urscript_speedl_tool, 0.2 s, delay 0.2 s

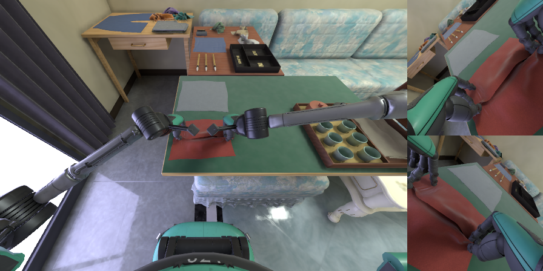R 93 439 317, 0 100 1, -17 -1 99, 0, tips 15 36 125, 21 50 126, 4 50 125, -13 47 122, -28 48 110. L -95 436 312, 0 100 0, -18 0 -98, 15, tips 17 -44 124, 21 -99 126, 3 -50 127, -13 -70 122, -27 -72 109. Base. Head 0 42. Camera 1215, 0 81 59, 100 0 0

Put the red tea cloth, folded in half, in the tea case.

speedl(in_tool([0.000, 0.000, 0.000, 0.00, 0.00, 0.00]), a=5) # right
rq_move(201) # right
set_thumb([0.000, -0.058, 0.005]) # right
set_index([-0.003, 0.061, -0.002]) # right
set_middle([0.000, 0.047, -0.001]) # right
set_ring([0.004, 0.062, 0.004]) # right
set_little([0.004, 0.060, 0.000]) # right
speedl(in_tool([0.000, 0.000, 0.000, 0.00, 0.00, 0.00]), a=5) # left
rq_move(192) # left
set_thumb([-0.003, 0.065, 0.003]) # left
set_index([0.000, 0.084, -0.015]) # left
set_middle([0.002, -0.069, 0.004]) # left
set_ring([0.000, 0.005, 0.000]) # left
set_little([0.004, 0.012, 0.000]) # left
set_base([0.000, 0.000, 0.00])
set_head([0.00, 0.00])
